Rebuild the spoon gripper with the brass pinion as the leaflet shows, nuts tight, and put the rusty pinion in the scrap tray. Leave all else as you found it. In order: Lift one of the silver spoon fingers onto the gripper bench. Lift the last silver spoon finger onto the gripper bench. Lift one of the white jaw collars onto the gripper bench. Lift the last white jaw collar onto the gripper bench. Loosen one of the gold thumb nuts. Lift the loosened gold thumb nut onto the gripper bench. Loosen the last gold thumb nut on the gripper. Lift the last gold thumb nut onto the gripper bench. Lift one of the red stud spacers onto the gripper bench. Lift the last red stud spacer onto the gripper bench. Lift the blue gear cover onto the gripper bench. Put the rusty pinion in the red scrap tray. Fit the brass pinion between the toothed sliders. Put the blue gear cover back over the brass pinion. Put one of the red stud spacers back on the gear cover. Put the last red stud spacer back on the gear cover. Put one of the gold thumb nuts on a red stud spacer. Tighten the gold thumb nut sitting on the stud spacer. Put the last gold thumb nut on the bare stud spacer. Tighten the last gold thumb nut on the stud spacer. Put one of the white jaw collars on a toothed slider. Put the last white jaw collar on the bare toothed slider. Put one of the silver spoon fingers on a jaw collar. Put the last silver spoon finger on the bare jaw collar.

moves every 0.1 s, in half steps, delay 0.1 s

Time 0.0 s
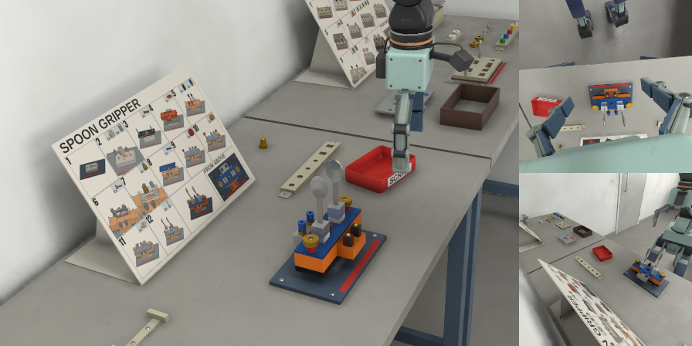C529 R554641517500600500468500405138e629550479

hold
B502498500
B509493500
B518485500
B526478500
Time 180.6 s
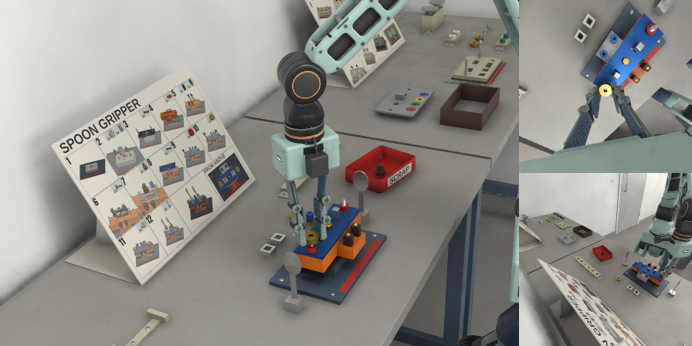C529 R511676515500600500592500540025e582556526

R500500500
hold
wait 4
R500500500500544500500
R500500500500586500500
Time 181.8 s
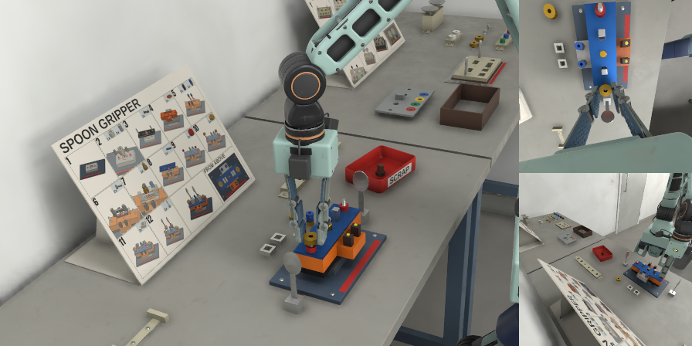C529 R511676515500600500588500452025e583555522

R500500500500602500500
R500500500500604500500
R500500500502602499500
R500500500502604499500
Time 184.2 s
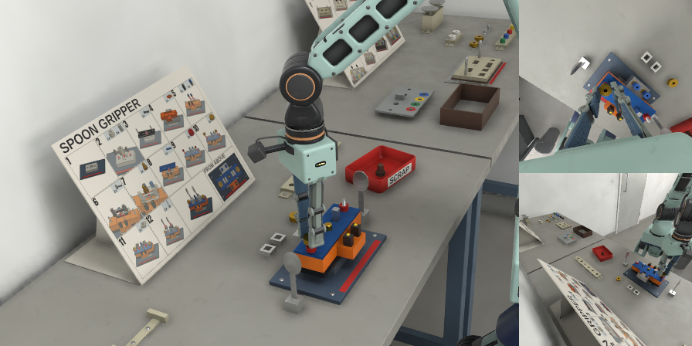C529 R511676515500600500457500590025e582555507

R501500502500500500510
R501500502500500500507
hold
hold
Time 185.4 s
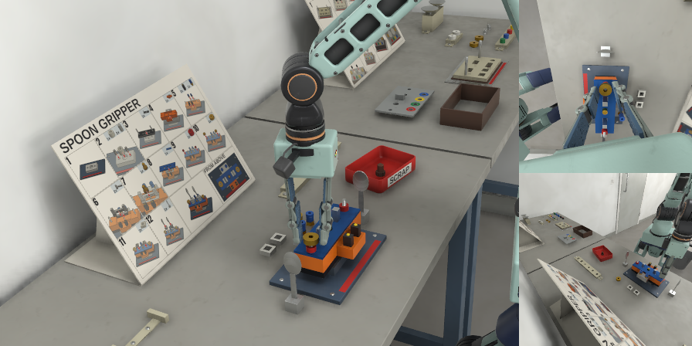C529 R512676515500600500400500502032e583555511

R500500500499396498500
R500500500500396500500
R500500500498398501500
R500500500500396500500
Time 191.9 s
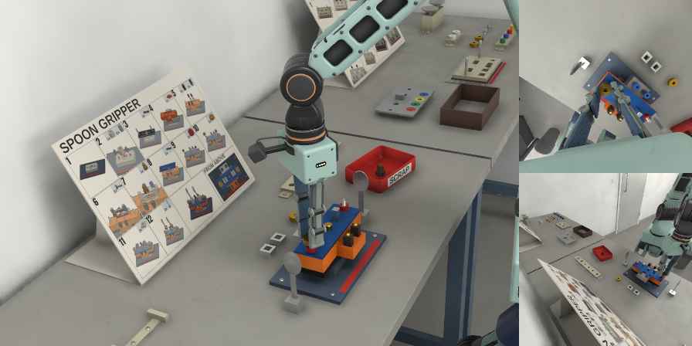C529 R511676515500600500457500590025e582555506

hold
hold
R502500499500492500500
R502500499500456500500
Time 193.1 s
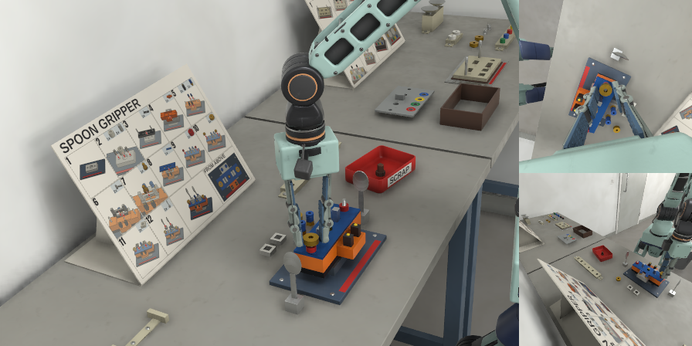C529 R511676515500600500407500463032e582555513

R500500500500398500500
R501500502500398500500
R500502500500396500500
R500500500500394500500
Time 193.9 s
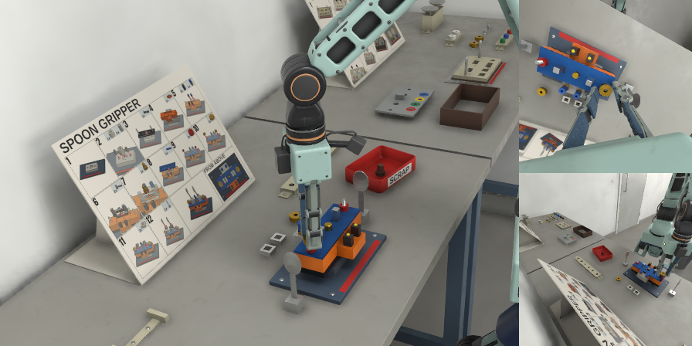C529 R512677515500600500536500407032e582555519

R500500500500396500500
R502500499498394501500
R500500500500396500500
R500500500500396500500
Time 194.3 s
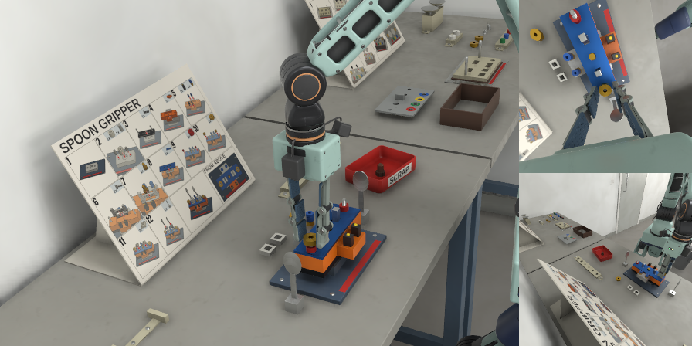C529 R512677515500600500591500459032e582555522

R499500498500396500500
R500500500500398500500
R500500500498396501500
R500500500498394501500
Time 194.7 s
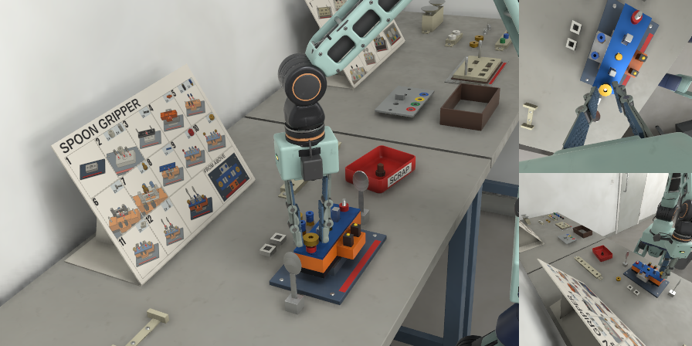C529 R512677515500600500593500537032e582556526

R500500500500398500500
R500500500500394500500
R500500500500402500500
R500500500500438500500
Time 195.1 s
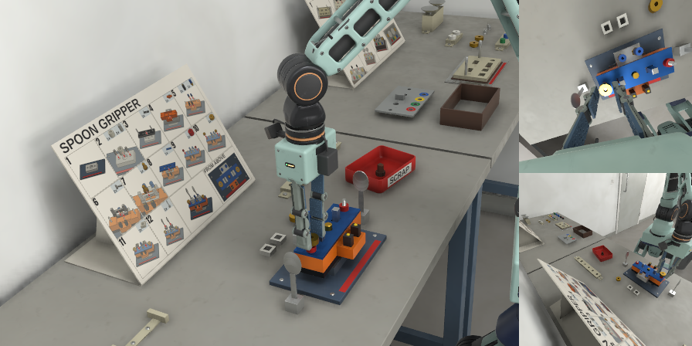C529 R512676515500600500542500591032e582557530

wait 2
R500500500500500500500
hold
R500500500500500500487
hold
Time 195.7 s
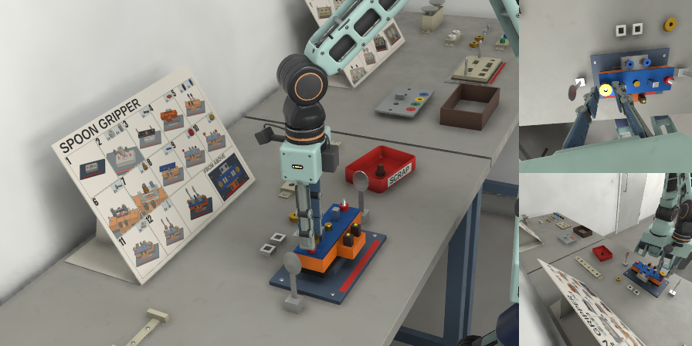C529 R511676515500600500533500594032e582557531

hold
hold
hold
R500500500500500500492
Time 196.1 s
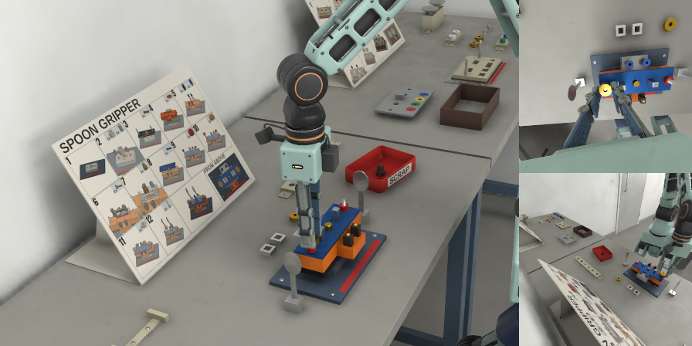C529 R511676515500600500533500594025e582557531

R500500500500508500500
R500500500500544500500
R500500500500582500500
R500500500500600500500
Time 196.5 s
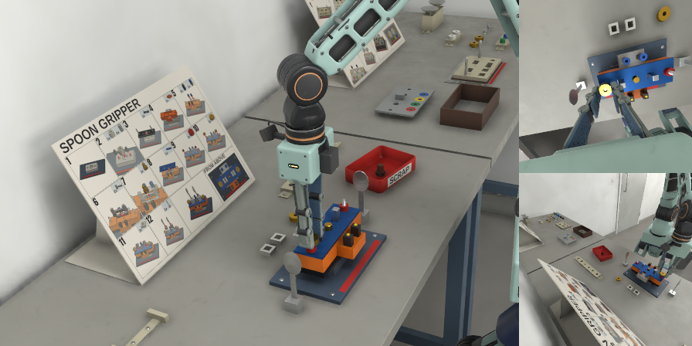C529 R511677515500600500562500579025e582557529

R500500500500604500500
R500500500500606500500
R500500500500606500500
R500500500500604500500
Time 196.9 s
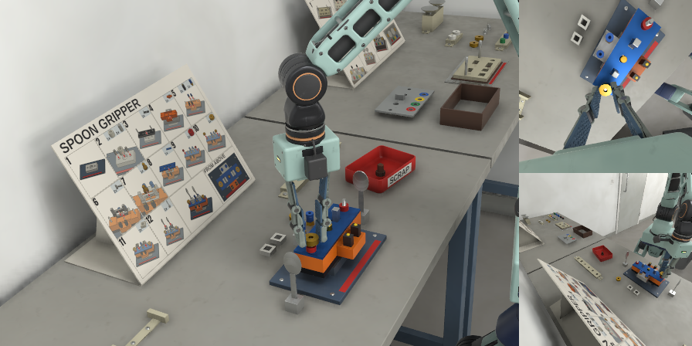C529 R511677515500600500599500512025e582556525

R500500500500604500500
R500500500500602500500
R500500500500604500500
R500500500502604499500
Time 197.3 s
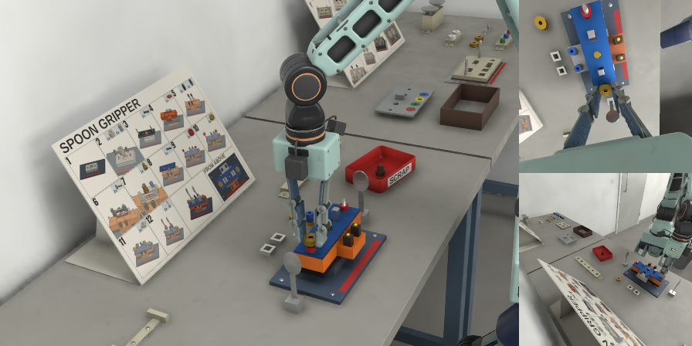C529 R511677515500600500580500439025e583555521

R500500500500606500500
R501500502500604500500
R501500502500604500500
R500500500500604500500
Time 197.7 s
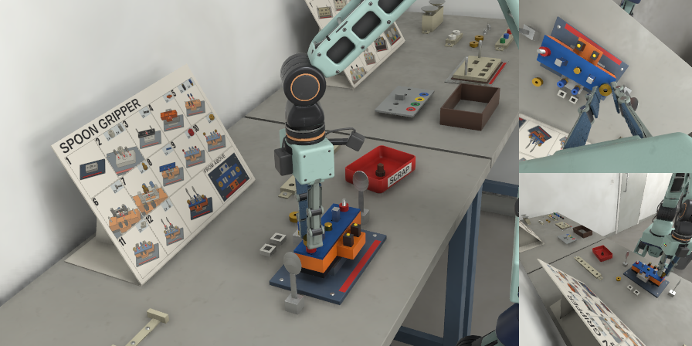C529 R511677515500600500513500401025e583555517

R500500500500604500500
R500500500500604500500
R500500500499604498500
R500500500499606498500
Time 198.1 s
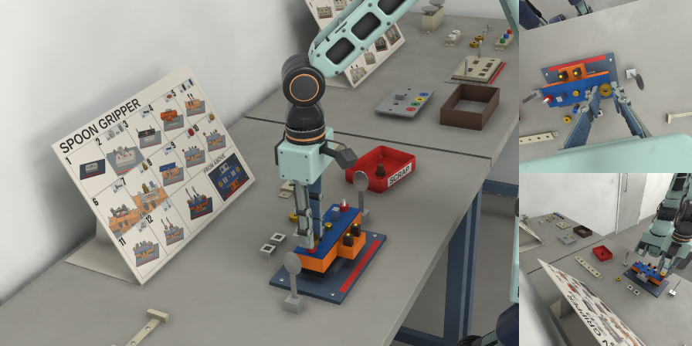C529 R511677515500600500439500421025e582555514

R500500500500606500500
R500500500500604500500
R500500500500604500500
R500500500502604499500
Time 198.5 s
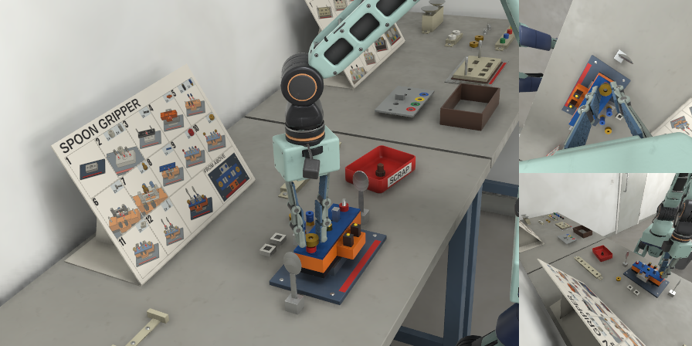C529 R511677515500600500402500478025e582555512

R500500500502604499500
R500500500500606500500
R500500500500604500500
R500500500500606500500
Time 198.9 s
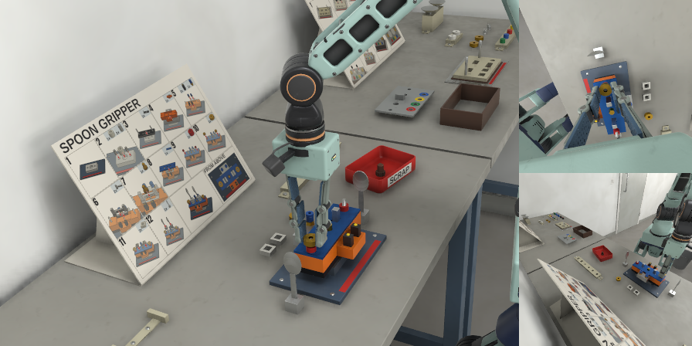C529 R511677515500600500421500562025e582555508

R500500500500596500500
R500500500500560500500
hold
hold
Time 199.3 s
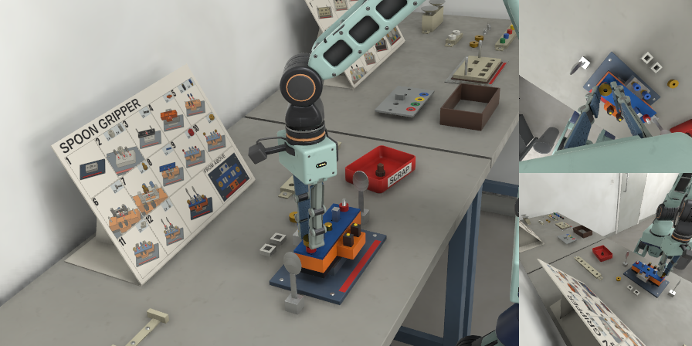C529 R512677515500600500457500590025e582555506

hold
R500500500500500500510
R500500500500500500507
hold
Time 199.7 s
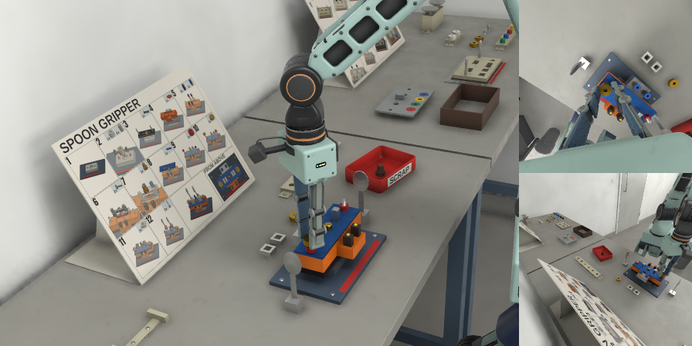C529 R511677515500600500457500590032e582555506

hold
R500500500500476500500
R500500500500434500500
R498500501500406500500
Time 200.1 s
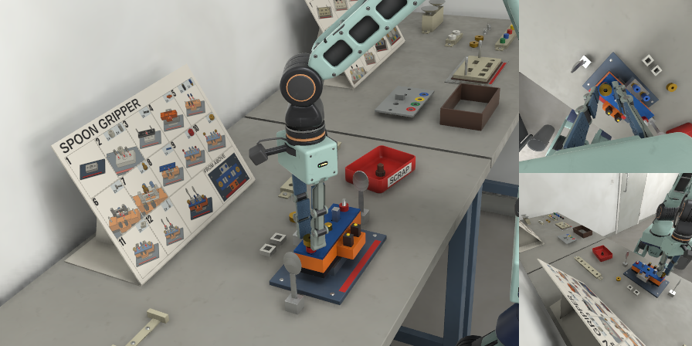C529 R512677515500600500438500578032e582555507

R500500500500398500500
R500500500500396500500
R500500500500394500500
R500500500500396500500
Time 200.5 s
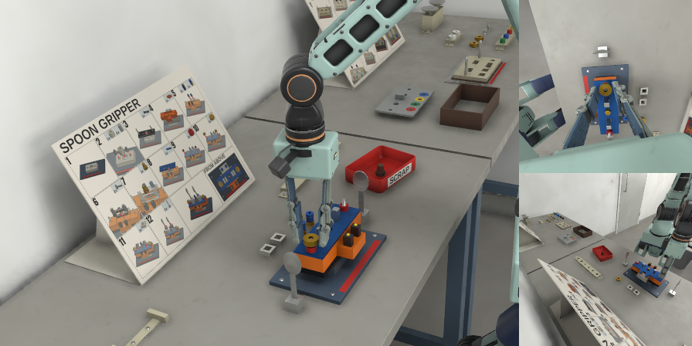C529 R511677515500600500401500512032e582555510

R500500500500396500500
R500500500500396500500
R500500500500394500500
R500500500500396500500
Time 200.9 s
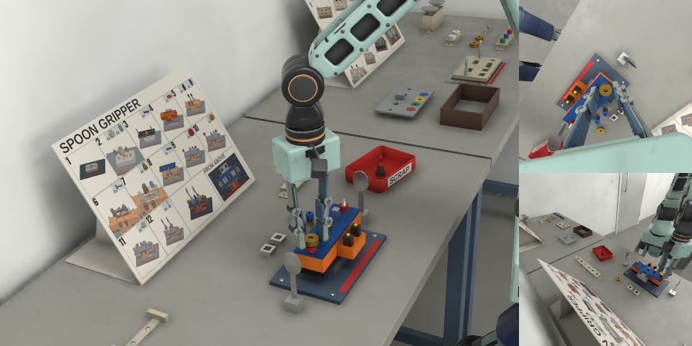C529 R511677515500600500421500438032e582555513

R500500500499396498500
R500500500499396498500
R500500500500396500500
R502500499500396500500
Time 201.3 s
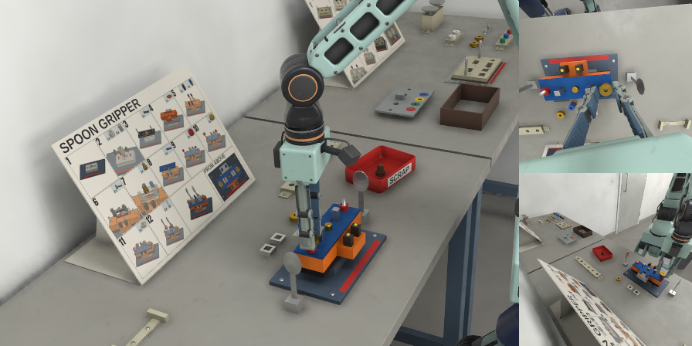C529 R511677515500600500488500401032e582555517

R500500500500396500500
R500500500500396500500
R500500500500396500500
R500500500500398500500
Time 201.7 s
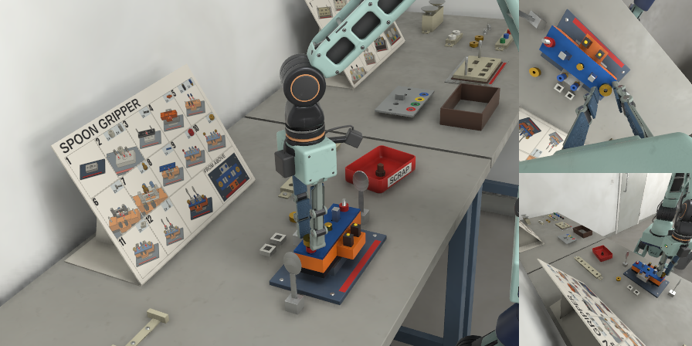C529 R512677515500600500561500421032e582555520

R500500500500396500500
R500500500499396498500
R500500500499394498500
R500500500498394501500
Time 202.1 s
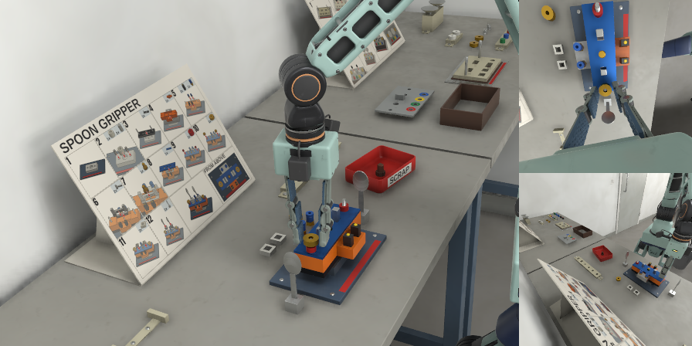C529 R511677515501600500599499488032e582556523

R500500500498396501500
R500500500500396500500
R500502500500396500500
R500500500500396500500
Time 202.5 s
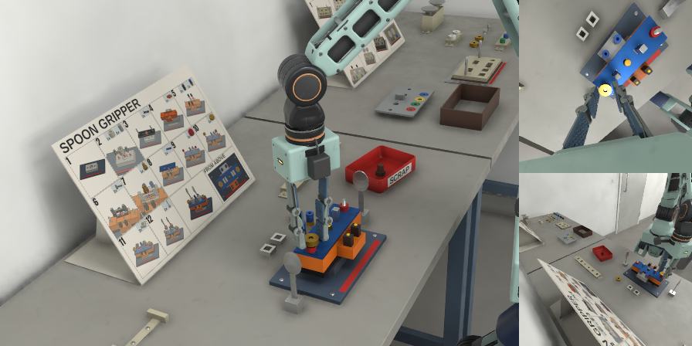C529 R511677515500600500584500554032e582556526

R500500500498396501500
R499500498498418501500
R500500500500460500500
hold
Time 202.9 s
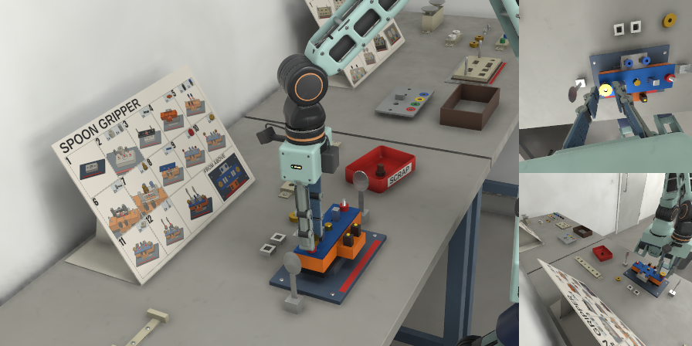C529 R511677515500600500533500594032e582557531

hold
R500500500500502500487
hold
hold
hold
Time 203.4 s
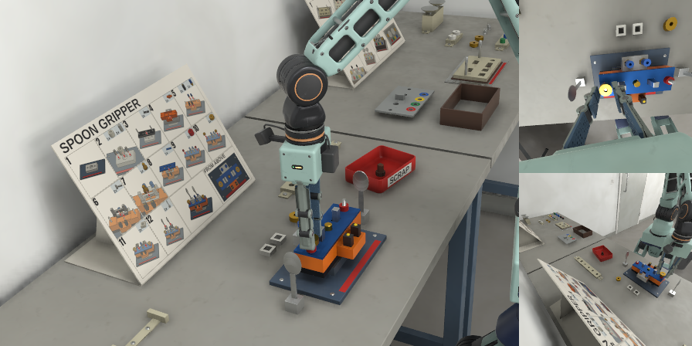C529 R511677515500600500533500594025e582557531

hold
R500500500500500500492
R500500500500506500500
R500500500500544500500
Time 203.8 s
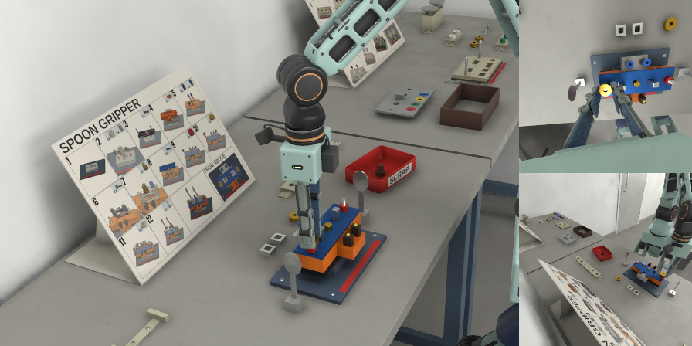C529 R511677515500600500534500594025e582557531

R500500500500584500500
R500500500500602500500
R500500500500604500500
R500500500500604500500
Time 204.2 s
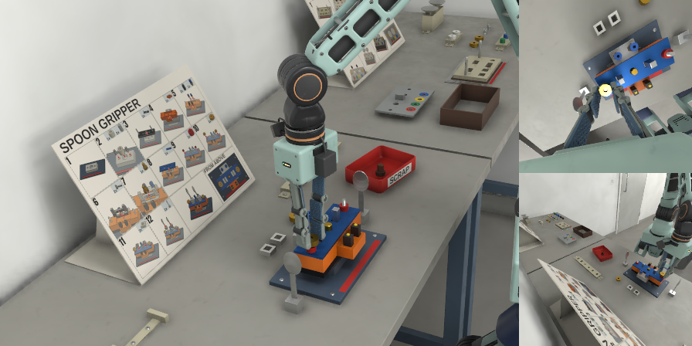C529 R511677515500600500581500558025e582556527

R500500500500606500500
R500500500500606500500
R500500500502606499500
R500500500502602499500
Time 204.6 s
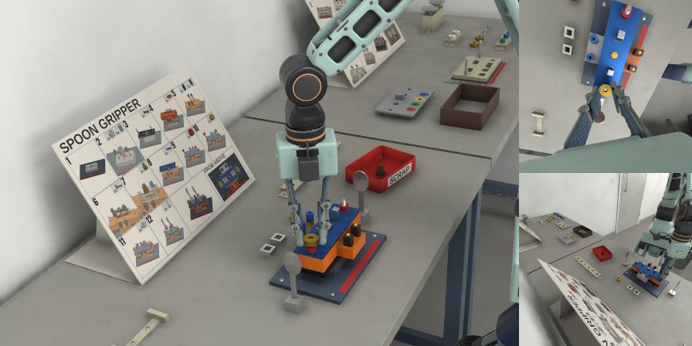C529 R511677515500600500600500492025e582556524

R500500500500606500500
R500500500500606500500
R500500500500604500500
R500500500500606500500
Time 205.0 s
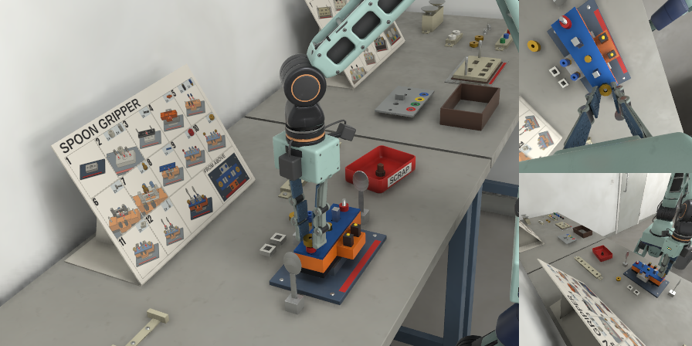C529 R511677515500600500558500418025e582555519

R500500500500604500500
R500500500500604500500
R500500500500604500500
R500500500500604500500
